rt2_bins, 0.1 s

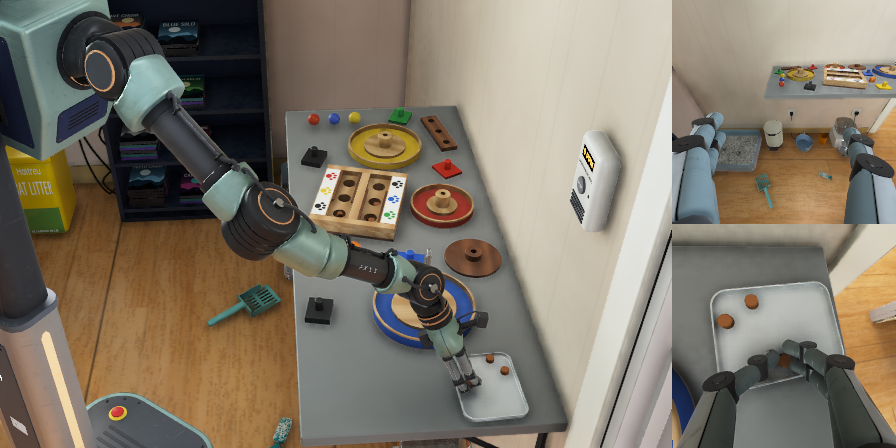R 274 -795 25, 11 -47 -88, -84 -52 17, 6, tips 0 -14 145, 12 6 146, -12 13 147. L 516 334 198, 61 -72 -34, -78 -62 -8, 126, tips 0 75 145, 12 -74 147, -12 -74 147. Base. Camera -709 -1155 1213, 65 43 -63, 56 -83 0

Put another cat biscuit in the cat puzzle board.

0 132 130 138 129 127 129 255 128 128 128 128 128 128 128 128 128 128 128 128 128 128 128 0 128 128 128 128 128 128 128 128 128 128 128 128
